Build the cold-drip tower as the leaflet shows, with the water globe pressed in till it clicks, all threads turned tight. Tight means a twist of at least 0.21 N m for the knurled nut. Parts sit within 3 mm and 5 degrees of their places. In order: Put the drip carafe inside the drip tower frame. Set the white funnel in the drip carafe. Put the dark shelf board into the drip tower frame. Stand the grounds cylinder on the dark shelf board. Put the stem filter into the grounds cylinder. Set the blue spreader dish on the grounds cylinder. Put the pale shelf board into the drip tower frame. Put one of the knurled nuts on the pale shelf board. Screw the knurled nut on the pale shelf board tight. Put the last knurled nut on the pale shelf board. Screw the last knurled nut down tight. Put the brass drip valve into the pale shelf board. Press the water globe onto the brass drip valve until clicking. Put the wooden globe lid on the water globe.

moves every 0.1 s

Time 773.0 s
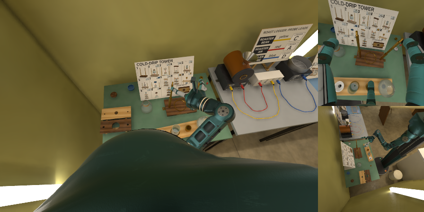C562 R534648352490566575596526490148t500416653i573542653m427542653e513641266

hold
R495503500499501502500t500506500i495497500m505497500
R486508500498502505500t500512500i490494500m510494500
R474515500497503509500t500511500i490494500m510494500
R464523500495505512500t500509500i491495500m509495500
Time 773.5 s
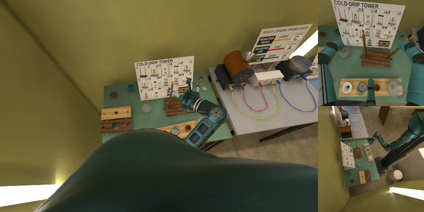C562 R526653352486567572593535486128t500427653i563536653m437536653e509642264

R457527500493506514500t500506500i491495500m509495500
R455528500493507515500t500505500i491495500m509495500
R456529502493508514500t500505500i491495500m509495500
R457530506492508513500t500507500i491495500m509495500
R458530511491509513500t500508500i497498500m503498500
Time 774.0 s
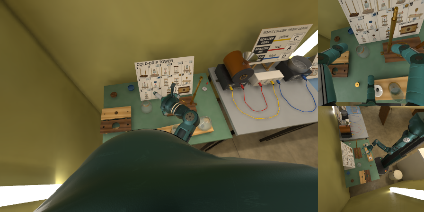C562 R504667353478573565579552468105t500436653i551529653m449529653e497644254

R460530516491510512500t500508500i496498500m504498500
R462531521491511511500t500499500i499499500m501499500
R464530525491512510500t500505500i486492499m514492499
R467529529491513510500t500499500i499499500m501499500
R470530532491513509500t500505500
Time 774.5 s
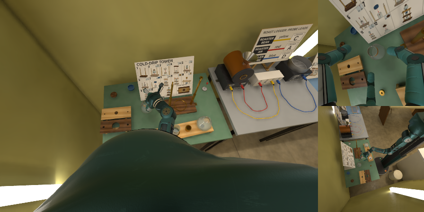C562 R482686366475579556555559441088t500443653i543525653m457525653e496644257

R473531532492513508500
R476531529492513507500
R482527521493512506500
R490521512495509504500
R496513505497505502500
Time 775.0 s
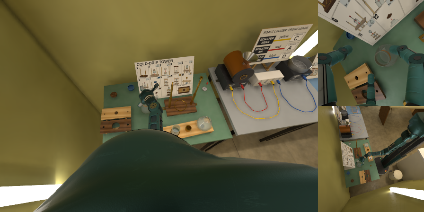C562 R473701377477584549535554424092t500445653i547527653m453527653e494642271

R499504502
R500500501
hold
hold
R500504501t500505500i495497500m505497500
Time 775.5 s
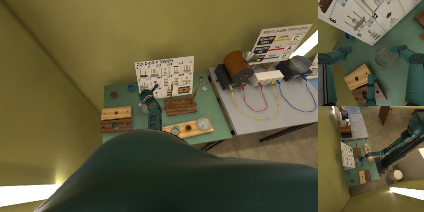C562 R472701377477584549535554424092t500445653i547527653m453527653e493641273

R500512501t500511500i490494500m510494500
R500519500t500511500i490494500m510494500
R500521500t500512500i490494500m510494500
R500519501t500513500i489494500m511494500
R500516500t500513500i489494500m511494500
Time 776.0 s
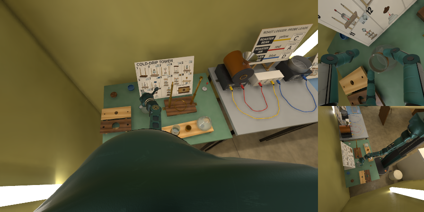C562 R472711378477584549535554424057t500464653i532519653m468519653e493640278

R500509500t500509499
Rt500503498i496498498m504497498
Rt500503497i492495496m508495496
Rt500506497i488493495m512493495
hold
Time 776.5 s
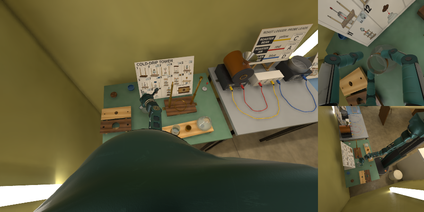C562 R472713377477584549535554424046t500473650i529517652m471517652e493639279

hold
R500500500t500501500
hold
hold
R500495500500501500500
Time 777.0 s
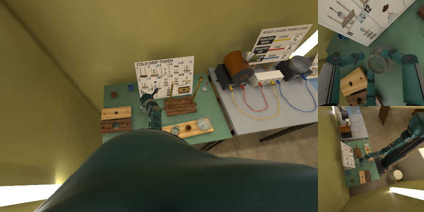C562 R472713377478584549535554423045t500475650i529517652m471517652e493639280

R500488500500502500500
R506482496500506500500
R514479490500510500500
R523478485501513500500
R533480480501513500500
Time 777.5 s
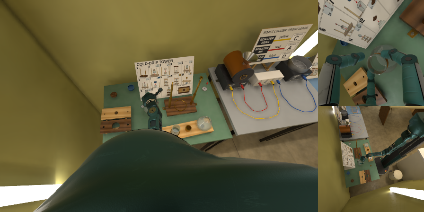C562 R480703373486584553522555419045t500475650i529517652m471517652e493643267

R540483475500511500500
R544487473500509500500
R545490474500507500500
R546491475500506500500
R547492477500506500500
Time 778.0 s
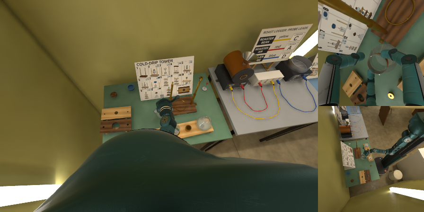C562 R502696360493584554511555417045t500475650i529517652m471517652e494645251

R548494483499507500500
R549495493499507500500
R547497508500507499500
R543500523500507499500
R533504538499506500500
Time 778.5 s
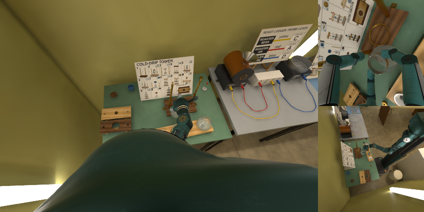C562 R528694360500584555500555416045t500475650i529517652m471517652e498644256

R523507545499505500500
R517510546500505499500
R513513540500504499500
R508515527500504500500
R504514514
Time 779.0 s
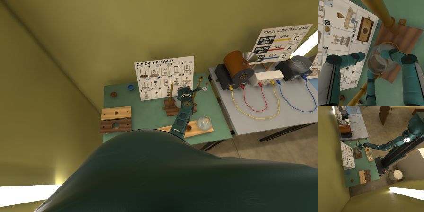C562 R537701381504584554493554416045t500475650i529517652m471517652e508638279

R501508504500502499500
R500502500
hold
hold
hold
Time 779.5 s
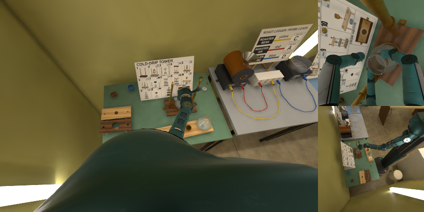C562 R538703383506584554492554416045t500475650i529517652m471517652e509637282

hold
hold
hold
hold
hold
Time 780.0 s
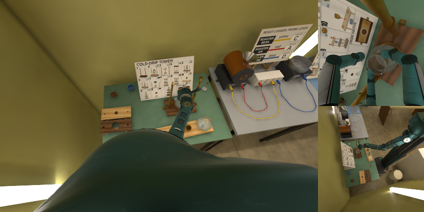C562 R538703383505584554492554416045t500475650i529517652m471517652e509637282

hold
hold
hold
hold
hold
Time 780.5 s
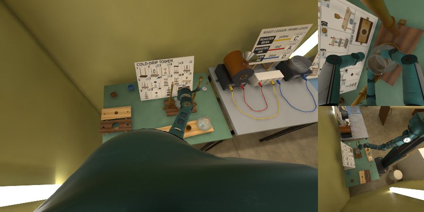C562 R538703383505584554492554416045t500475650i529517652m471517652e509637282

hold
hold
hold
hold
hold
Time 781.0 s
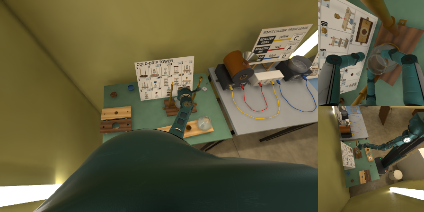C562 R538703383505584554492554416045t500475650i529517652m471517652e509637282

hold
hold
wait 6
R500501500500500501500
R500503499
R501505499
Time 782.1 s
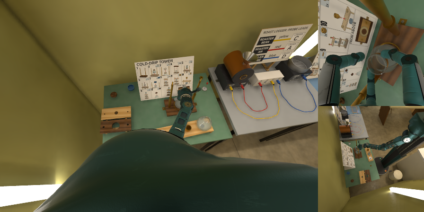C562 R538703383505584554491554416045t500475650i529517652m471517652e509636282

R501505500
R500505500
R500505500
R500505500
R500504500
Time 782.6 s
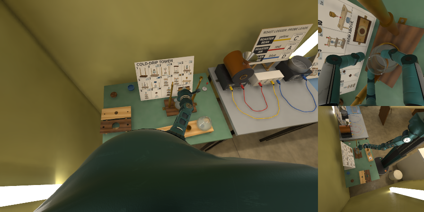C562 R538706383505584554491554416045t500475650i529517652m471517652e510635284

R500505500
R500505500
hold
hold
R500500500
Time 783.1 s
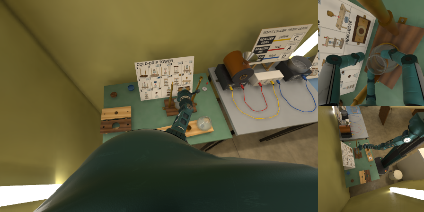C562 R538708383505584554491554417045t500475650i529517652m471517652e511634286

hold
hold
hold
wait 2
Rt500499500i490494496m511494496
R500499499t500492502i497498499m504498499
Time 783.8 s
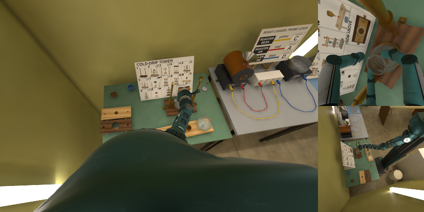C562 R538708383505584554491554416045t500475650i529517652m470517652e511635285

Rt500482503i507504501m493504501
R499497500t500478503i513507501m487507501
R499490500t500483501i514508500m487508500
R499483500500499500500i509505500m491505500
R499477498499497499500m497502500
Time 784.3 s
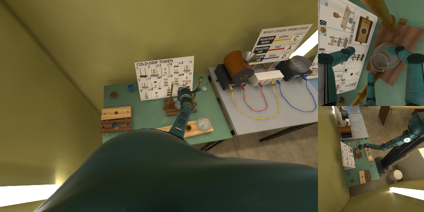C562 R538702383504584554493554416082t500451652i543525652m457525653e509636282

R499473496498495498500
R497475489496492496500
R493480478494489494500
R490485467494487494500
R488489459494486494500
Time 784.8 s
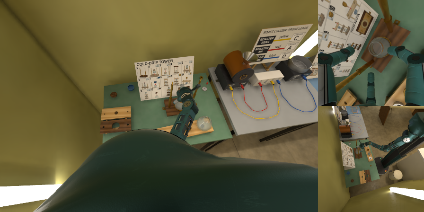C562 R534691371503588547514546412082t500451652i543525652m457525653e505641271

R486491455493485494500
R485493454493484494500
R484496456493484494500
R482499459493485494500
R481501463493485495500
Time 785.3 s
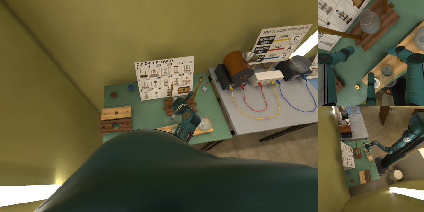C562 R526689347502593536543532415082t500451652i543525652m457525653e498644256

R481503468493484495500
R481505472492484496500
R481507475492484496500
R480509478492485496500
R480510481491485497500
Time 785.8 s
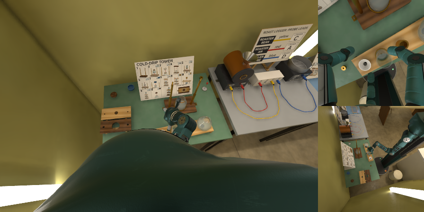C562 R516692333502597525566518427082t500451652i543525652m457525653e494645249

R480511483491485498500
R480513485492485498500
R481516486492485498500
R482520486492484499500
R484524488492485500500
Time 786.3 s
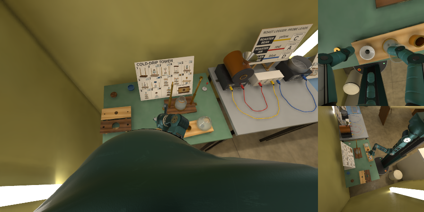C562 R505701323501600508586503450082t500451652i543525652m457525653e494645248

R487529490492485500500
R491530493493488500500
R496525497495492500500
R499516499498495501500
hold
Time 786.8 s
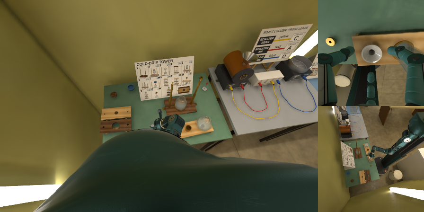C562 R501713320500600499594499465082t500451652i543525652m457525653e496645253

R500501500500500500500
hold
hold
R500505500t500505500i496497500m504497500
R501511500
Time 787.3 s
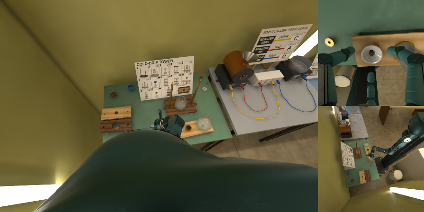C562 R502715320500600499594499465078t500453652i541524653m459524653e496645253

R502515500t500505500
R501515500t500505500i496497500m505497500
R500513499t500505500i496497500m505497500
R500510499t500505500i496497500m505497500
R500505500t500505500i496497500m505497500
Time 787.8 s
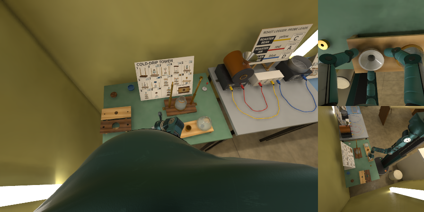C562 R502722320500600499594499465065t500460652i536521653m465520653e496644255

Rt500505500i495497500m505497500
R500500500t500505500m505497500
Rt500505500i496497500m505497500
Rt500505500i496497500m501499500
Rt500501500i499500500m502499499
Rt500504499i495497499m506496498
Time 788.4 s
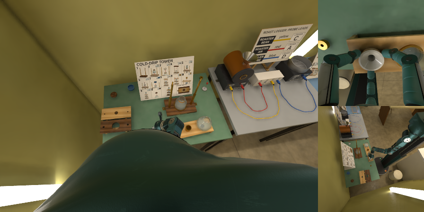C562 R502722320500600499594499465054t500466653i531518653m469518653e496644255

Rt500507497i491495497m511494496
Rt500509497i489494496m512493496
hold
R500499500
R500491500i491495497
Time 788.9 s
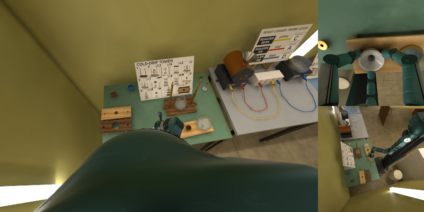C562 R502722320500600499594499465051t500467652i530517652m471517652e496644255

R500481500
R500473500
R501467501500502500500
R504460505500505500500
R507454510500507500500
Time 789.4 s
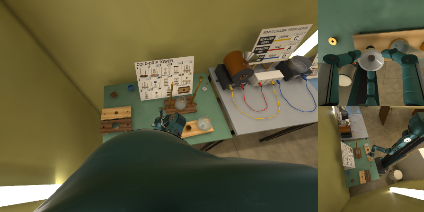C562 R503706321500600500592500461052t500467652i530517652m471517652e496645253

R509453515499509500500
R511453518499510500500
R513454520500511500500
R514455522500511500500
R516458524499512500500
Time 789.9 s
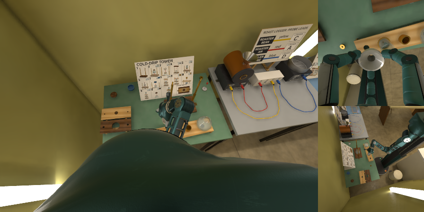C562 R509681331500600500583500445051t500467652i530517652m471517652e500643263

R518460527500514500500
R518462530500515500500
R519464533500516500500
R520466535500516500500
R520469535500516500500
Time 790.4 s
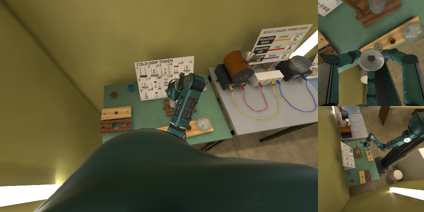C562 R519660348500600499564499423051t500467652i530517652m471517652e508636283

R521470537500517500500
R521471537500518499500
R521472537501518499500
R521473537501517500500
R521474536501517500500
